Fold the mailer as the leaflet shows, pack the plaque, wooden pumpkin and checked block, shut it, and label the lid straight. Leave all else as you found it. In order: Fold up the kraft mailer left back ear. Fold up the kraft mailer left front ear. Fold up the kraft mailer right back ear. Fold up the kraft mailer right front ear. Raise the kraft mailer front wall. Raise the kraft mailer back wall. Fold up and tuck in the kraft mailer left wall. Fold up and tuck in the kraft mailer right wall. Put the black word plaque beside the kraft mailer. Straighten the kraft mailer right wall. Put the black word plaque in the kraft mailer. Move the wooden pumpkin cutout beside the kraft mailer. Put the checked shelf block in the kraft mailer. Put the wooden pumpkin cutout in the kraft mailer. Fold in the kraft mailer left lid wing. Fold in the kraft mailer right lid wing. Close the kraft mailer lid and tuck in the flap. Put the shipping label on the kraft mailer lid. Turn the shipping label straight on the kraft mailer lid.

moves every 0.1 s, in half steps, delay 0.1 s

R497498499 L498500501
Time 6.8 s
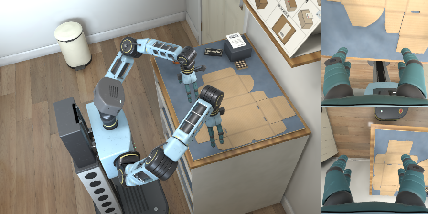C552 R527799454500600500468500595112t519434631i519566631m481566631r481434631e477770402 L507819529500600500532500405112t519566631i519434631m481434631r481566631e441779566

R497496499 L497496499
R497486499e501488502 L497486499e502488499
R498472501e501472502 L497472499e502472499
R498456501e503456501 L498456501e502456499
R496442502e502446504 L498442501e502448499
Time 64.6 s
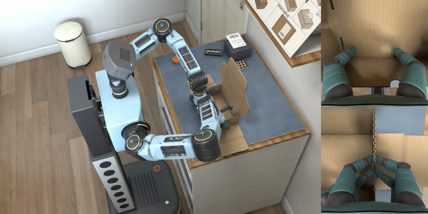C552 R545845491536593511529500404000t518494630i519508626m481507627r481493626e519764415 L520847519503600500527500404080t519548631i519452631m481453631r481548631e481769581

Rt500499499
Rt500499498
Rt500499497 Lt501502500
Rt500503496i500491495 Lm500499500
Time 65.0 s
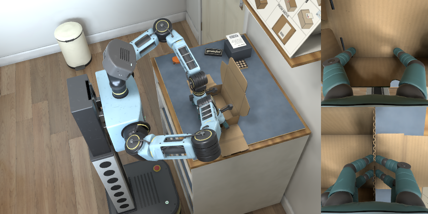C552 R545845491536593511529500404000t519492631i519507626m481507627r481493626e519764415 L520847519503600501527500404080t519548631i519452631m481453631r481548631e481769581

Rt500507496i500492496
Rt500512497i500493497m500489494r500511494 Lr500499501
R498502501494500501500t500503499i500501502m500498500r500501501
R497504503486500498500t500510495i500489495m500487494r500513495
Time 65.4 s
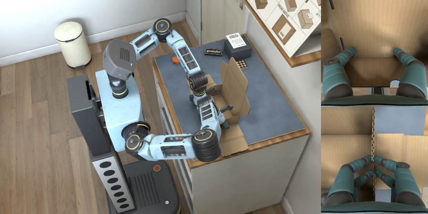C552 R545845490536593511529500404000t519491629i519505625m481507627r481493626e519764415 L520847519503600501527500404080t519548631i519452631m481452631r481548631e481769581

R498508505480500494500t500515490i500477487m500477487r500522488
R498512505477500493500t500515491
R498516505482500495500t500514492 Lr500500499
R499520503
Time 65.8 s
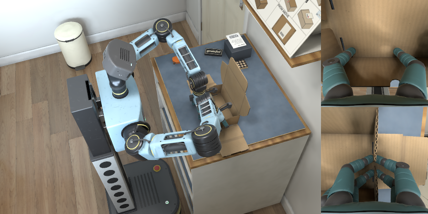C552 R545845491538592503529491405000t519492628i519506626m481507627r481494627e520763420 L520847519502600501527500404080t519548631i519452631m481452631r481548632e481769581

R500524500494500501500 L500508500
R499524498 L500482500r500501500
R501526497t500515492i500480488 L500440500t501502500e489470501
L500390500
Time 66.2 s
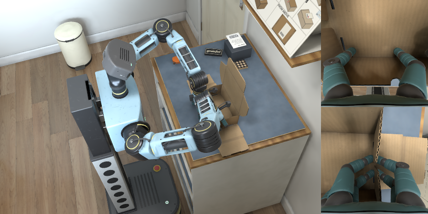C552 R545846492540592499528487405000t519492628i519505626m481507628r481495626e520763423 L520847519501600501527500404081t519549631i519453632m481452631r481548631e481769581

R500524496498500501500 L499358512t499499500i500499499
L497354532501500502500t499498500
L496380568503500503500
L493424609506498504500
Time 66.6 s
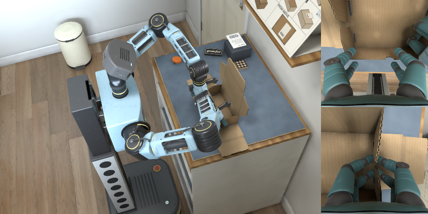C552 R545846492540592499528486405000t519493628i519506626m481507628r481495626e520763424 L520828521501600500528500404081t519549631i519452631m481452631r481548631e477761583

L490464641508498503500e426500574
L489488662509498505500e420512579
L488496669509500505500e416522576
L489500671509500505500e417524567
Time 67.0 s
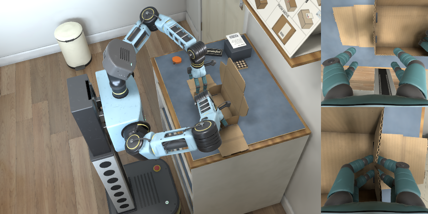C552 R545846492540592499528486405000t519493628i519506626m481508628r481495626e520763423 L518819541500600503528503404080t519548631i519452631m481452631r481548631e466760594

L489502671511500504500
L489502671511498504500
L488504669510498502500
L487512667510498502500
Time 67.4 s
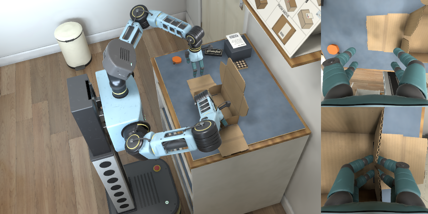C552 R545846492540592499529486405000t519493628i519506626m481508628r481495626e520763423 L516819569498600507528507404080t519548631i519452631m481452631r481548631e453765604

L489542642
L493590598508500503500e467534520
L497614554
L498606523
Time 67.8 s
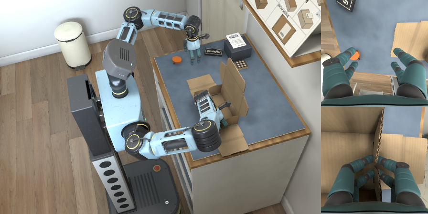C552 R545846492540592498529486405000t519493628i519506626m481508628r481495626e520763423 L514824592497599510529511405080t519548631i519452631m481452631r481548631e444771609

L499576507
hold
hold
L501506497
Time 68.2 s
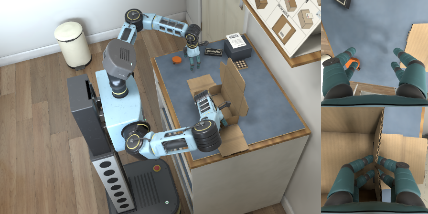C552 R545846492540592498529486405000t519493628i519506626m481508628r481495626e520763423 L514838595496599512529513405080t519548631i519452631m481452631r481548631e444774610

hold
hold
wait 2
L504500498
L505500496
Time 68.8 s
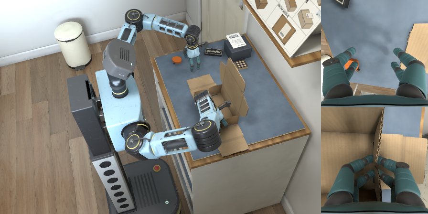C552 R545846492540592498529486405000t519493628i519506626m481508628r481495626e520763423 L514839595497599512529513405080t519548631i519452631m481452631r481548631e444774610

L505500496
hold
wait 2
L504500500t500510500i500489500m500489500r500510500
L508504503498500501500t500517500i500483500m500482500r500517500
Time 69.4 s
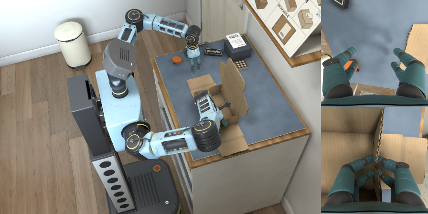C552 R545846492540592498529486405000t519493628i519506626m481508628r481495626e520763423 L514839595497599512529513405080t519548631i519452631m481452631r481548631e444774610

L508520503i500484500r500516500
L504536500t500509500
L504540498t500503500
L503534497
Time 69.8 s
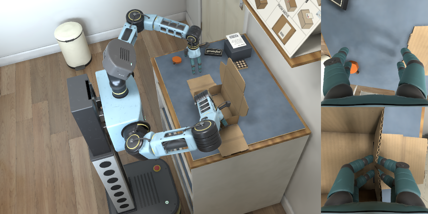C552 R545846492540592498529486405000t519493628i519506626m481508628r481495626e520763424 L515842596496599511529512405112t519565631i519435631m481435631r481565631e445775610

L501524497
L501514497
L503506488
L506502480
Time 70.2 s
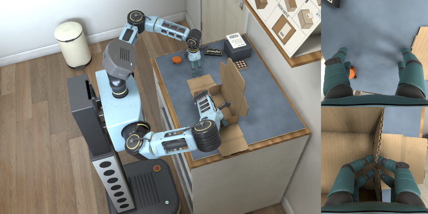C552 R545846492540592498529486405000t519493628i519506626m481508628r481495626e520763424 L515846595496599511529512405112t519566631i519434631m481434631r481566631e446776610

L506502480
hold
L503502497
L502498499
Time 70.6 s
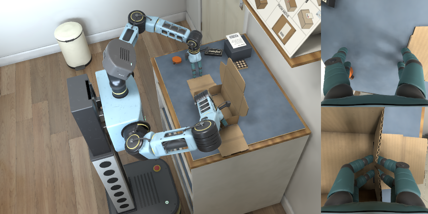C552 R545846492540592498529486405000t519493628i519506626m481508628r481495626e520763424 L516846593497599511529512405112t519565632i519434631m481434631r481565632e447776609

L502486499r500502499
L501472497
L503460492t500501499
L505454487
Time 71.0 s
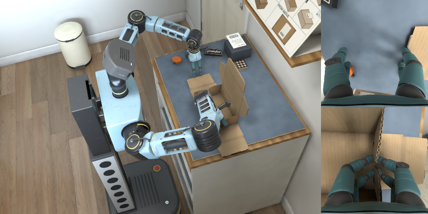C552 R545846492540592498529486405000t519493628i519506626m481508628r481495626e520763423 L516844593496599511529512405112t519566631i519434631m481434631r481566631e447776609

L507452481
L507452477e507476492
L510454469
L511456462
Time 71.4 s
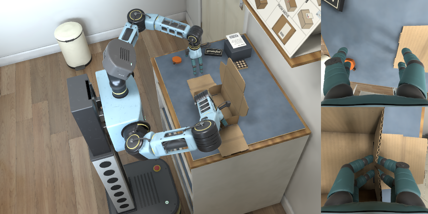C552 R545846492540592498528486405000t519493628i519506626m481508628r481495626e520763423 L517836591497599511529512405112t519566631i519434631m481434631r481566631e447773609

L514462454
L515468451
L512480464
L506492484
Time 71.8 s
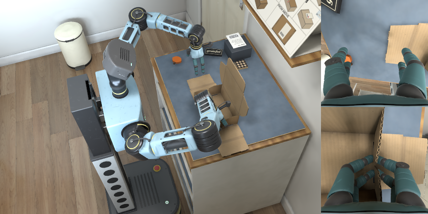C552 R545846492540592498529486405000t519493628i519506626m481508628r481495626e520763424 L519830584497599512529512405112t519566631i519434631m481434631r481566631e450770607

L498506510
L491516533
L486520546
L486524551
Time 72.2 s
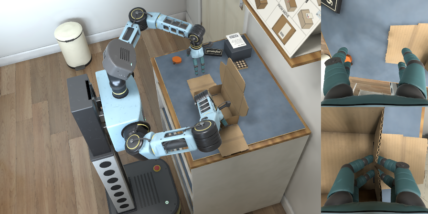C552 R545846492540592498529486405000t519493628i519506626m481508628r481495626e520763424 L518831586496599511529512405112t519566631i519434631m481434631r481566631e450770607

L487540548
L490556540
L493564528
L496562515
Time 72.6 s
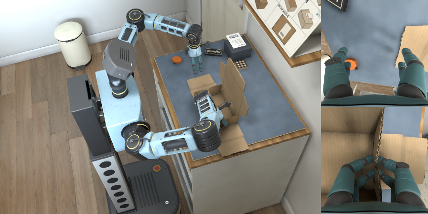C552 R545846492540592498529486405000t519493628i519506626m481508628r481495626e520763423 L516838593496599511529512405112t519566631i519434631m481434631r481566631e446773609

L498544505
hold
hold
hold
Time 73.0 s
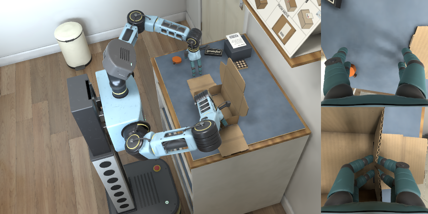C552 R545846492540592498529486405000t519493628i519506626m481508628r481495626e520763423 L515844595496599511529512405112t519566631i519434631m481434631r481566631e446776610

hold
L503480501500502500500
L502464504502502499500
L502482504e496490500
L500512500
